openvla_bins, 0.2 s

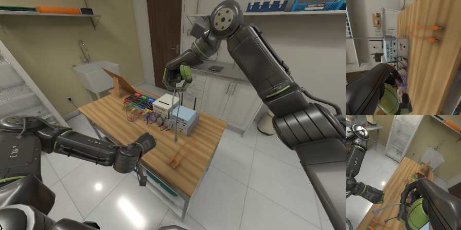R 6 -80 398, -12 86 50, -82 -37 44, 0, tips 18 36 106, 22 48 108, 7 45 64, -10 43 56, -22 42 52. L -147 153 585, -46 20 87, -79 37 -50, 15, tips 18 -25 106, 17 -68 108, 7 -43 74, -10 -41 66, -21 -39 60. Base. Head 16 39. Camera 629, 0 -77 -63

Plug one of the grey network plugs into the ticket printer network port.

128 128 128 127 128 128 1 128 128 128 128 128 128 128 128 128 128 128 128 128 128 128 164 133 123 147 140 156 41 128 128 128 128 128 128 128 128 128 128 128 128 128 128 128 128 128 128 128 128
